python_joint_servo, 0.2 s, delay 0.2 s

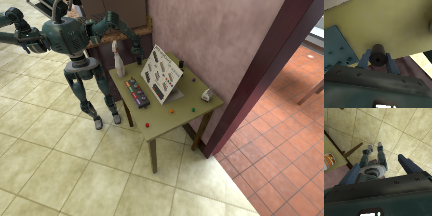R joints 133 42 -85 118 -45 103 -98, 279 -139 360, -1 0 -100, 0 -100 0, 110. L joints 127 23 112 123 75 43 26, 150 534 57, 0 0 -100, -35 -94 0, 42. Torso joints 493. Base. Camera 1412 316 907, -59 21 -78, 33 94 1
right.servo_j([2.319, 0.742, -1.490, 2.053, -0.781, 1.797, -1.710])
right.gripper.move(0.110)
left.servo_j([2.210, 0.401, 1.950, 2.154, 1.314, 0.750, 0.460])
left.gripper.move(0.042)
torso.move(0.493)
base.move(0.000, 0.000, 0.000)

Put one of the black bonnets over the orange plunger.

left.servo_j([2.252, 0.153, 1.936, 2.168, 1.157, 0.856, 0.469])
left.gripper.move(0.037)
